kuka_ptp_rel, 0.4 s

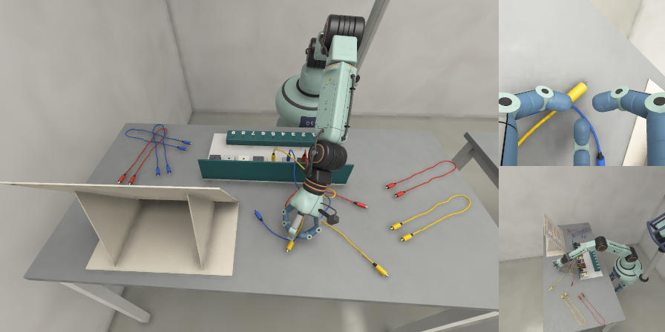R joints 17 46 74 -34 20 112, 678 -272 42, 46 -37 -80, -23 -93 30, 26, tips 0 -21 133, 18 10 132, -18 10 133. Torso joints 255. Base. Camera 968 -420 688, -67 6 -74, 11 99 -2

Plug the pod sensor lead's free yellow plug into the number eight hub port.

PTP_REL {A1 0.18, A2 4.28, A3 -3.98, A4 -0.44, A5 0.12, A6 0.65}
GRIP(26.1)
